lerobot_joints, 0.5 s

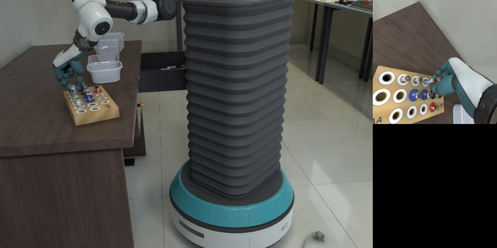R joints 41 -9 63 138 86 -136, 610 -149 805, -15 -14 -98, 69 -73 0, 3, tips 16 34 124, 16 59 125, 7 44 67, -10 41 59, -21 41 54. Torso joints 343. Base. Camera 1106 797 1141, -65 -63 -42, -68 73 -3
{"j1.pos": 41.5, "j2.pos": -8.9, "j3.pos": 63.0, "j4.pos": 138.0, "j5.pos": 85.5, "j6.pos": -136.0, "grip.pos": 3, "thumb_x.pos": 16.2, "thumb_y.pos": 33.9, "thumb_z.pos": 124.4, "index_x.pos": 15.9, "index_y.pos": 59.2, "index_z.pos": 124.9, "middle_x.pos": 6.5, "middle_y.pos": 43.7, "middle_z.pos": 66.9, "ring_x.pos": -10.3, "ring_y.pos": 41.3, "ring_z.pos": 59.4, "little_x.pos": -21.2, "little_y.pos": 40.8, "little_z.pos": 53.8, "t1.pos": 343.3, "forward.pos": 0.0, "left.pos": 0.0, "turn_left.pos": 0.0}

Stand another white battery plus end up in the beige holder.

{"j1.pos": 41.5, "j2.pos": -8.8, "j3.pos": 61.1, "j4.pos": 138.0, "j5.pos": 84.1, "j6.pos": -134.8, "grip.pos": 0, "thumb_x.pos": 16.0, "thumb_y.pos": 38.2, "thumb_z.pos": 123.3, "index_x.pos": 15.7, "index_y.pos": 54.9, "index_z.pos": 124.1, "middle_x.pos": 6.4, "middle_y.pos": 43.8, "middle_z.pos": 66.2, "ring_x.pos": -10.4, "ring_y.pos": 41.2, "ring_z.pos": 59.3, "little_x.pos": -20.6, "little_y.pos": 40.9, "little_z.pos": 53.9, "t1.pos": 343.3, "forward.pos": -0.1, "left.pos": 0.1, "turn_left.pos": 0.0}
